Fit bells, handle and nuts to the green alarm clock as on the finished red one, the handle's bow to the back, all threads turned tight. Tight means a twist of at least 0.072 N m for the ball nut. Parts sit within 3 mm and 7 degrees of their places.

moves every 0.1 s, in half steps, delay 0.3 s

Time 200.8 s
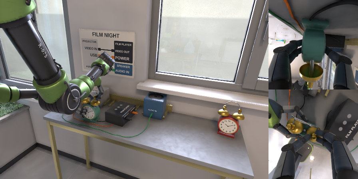C523 R447607474496596526599500517011t500486645i512514646m488513646e442563381 L434629480584542464539500592044t500530645i512470646m488470646e343570414

R497500500500584500500t500501500i500499500m500498499
R496500501500618500500t500505498i500498499m500493498
R496500501500630500500t500510496i500496498m500491497
R496498501500634500500t500512495i500494497m500491497
R497498503503626500500t500508497i500495498m500494498
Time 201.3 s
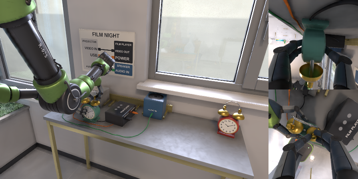C523 R447607474500597525600500503007t500487646i512509647m488513647e441564378 L434629480584542464539500592044t500530645i512470646m488470646e343570414

R497498503503590500500t500502500i500499500m500499500
R499498501504540499500t500498500i500501500m500503500
R500498497501472499500t500497500i500502500m500504500
R503500494501416499500t500496500i500504500m500504500
R503498494500382500500
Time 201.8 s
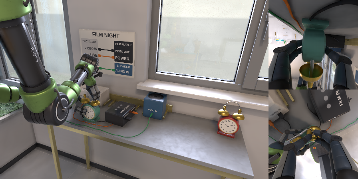C523 R446607475520597515564499423004t500488645i512509646m488510646e435567368 L434629480584542464539500592044t500530645i512470646m488470646e343570414

R504498496501370501500
R503498497500366503500i500502500
R504498499500374503500t500505500i500495500m500496500
R504498499500410503500m500495500
R501498499499454501500t500506500i500495500m500495500
